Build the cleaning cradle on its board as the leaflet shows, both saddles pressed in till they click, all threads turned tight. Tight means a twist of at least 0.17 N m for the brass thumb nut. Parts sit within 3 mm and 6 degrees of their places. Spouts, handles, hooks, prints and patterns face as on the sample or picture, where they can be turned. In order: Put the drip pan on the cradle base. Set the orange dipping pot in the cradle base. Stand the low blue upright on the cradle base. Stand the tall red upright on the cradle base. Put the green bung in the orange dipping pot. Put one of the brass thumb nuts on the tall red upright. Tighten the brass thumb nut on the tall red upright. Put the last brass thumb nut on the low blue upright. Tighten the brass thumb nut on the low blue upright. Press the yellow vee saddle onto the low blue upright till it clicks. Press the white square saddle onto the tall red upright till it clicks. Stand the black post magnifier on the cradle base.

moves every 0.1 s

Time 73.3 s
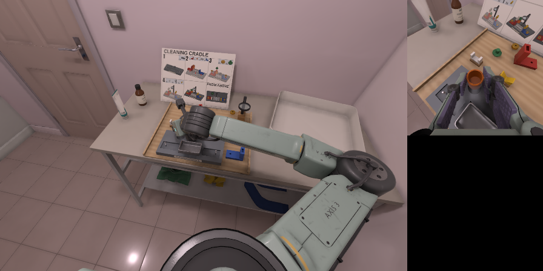C547 R476617375466569564589500546031e579582299

R501511497
hold
hold
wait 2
R500501500
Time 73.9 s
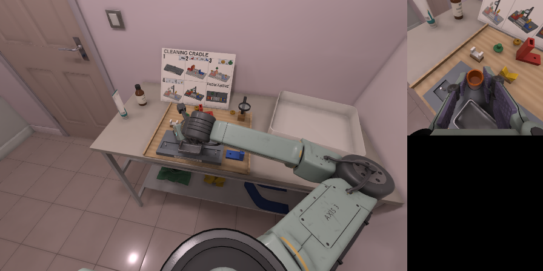C547 R476621374467570563589500547031e579584298

R500503500501500500500
R500504500
R500505499
R500505500
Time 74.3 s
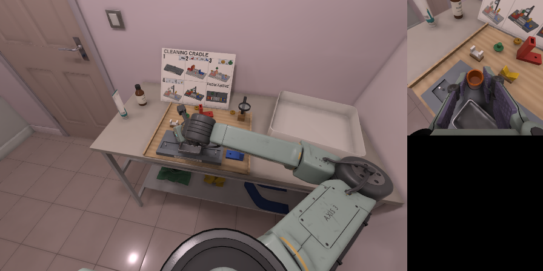C547 R476623374467569564589500546031e579585298

R500505500
R500505500
hold
R500501500
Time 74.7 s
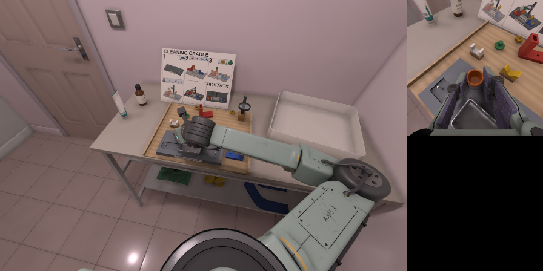C547 R476625374466569564589500547031e579587298

hold
hold
R500501500500500500513
hold
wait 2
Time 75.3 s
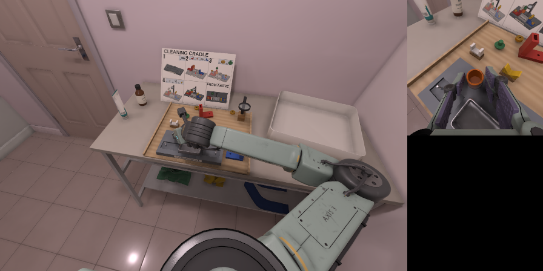C547 R476625374466569564588500547044e579587298

hold
hold
R501496499
R502490496
R503485494
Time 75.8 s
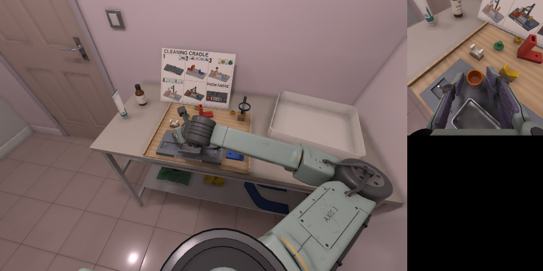C547 R477624373467569564589500546044e580586297

R503482493
R508481492498502500500
R515482491494506502500e507483491
R523485491489514505500e507484490
